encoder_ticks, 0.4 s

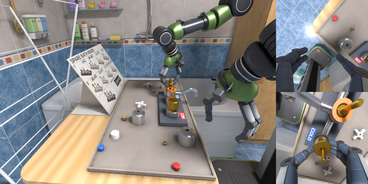R joints -17 25 51 -9 -112 -14, 530 -98 106, 6 2 -100, 86 51 6, 36, tips 0 -27 144, 12 26 146, -12 25 146. L joints 24 -9 100 39 -82 102, 420 294 143, 0 0 -100, 61 -79 0, 74, tips 0 46 145, 12 -45 146, -12 -45 147. Torso joints 832. Base. Camera 606 650 406, 11 -90 -43, -99 -11 -3
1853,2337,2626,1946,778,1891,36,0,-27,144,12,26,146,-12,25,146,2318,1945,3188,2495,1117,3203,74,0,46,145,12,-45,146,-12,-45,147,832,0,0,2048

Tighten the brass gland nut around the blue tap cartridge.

1932,2297,2691,2352,866,2588,21,0,-3,136,12,7,140,-12,7,140,2318,1944,3189,2495,1117,3203,74,0,46,145,12,-45,146,-12,-46,146,832,0,0,2048
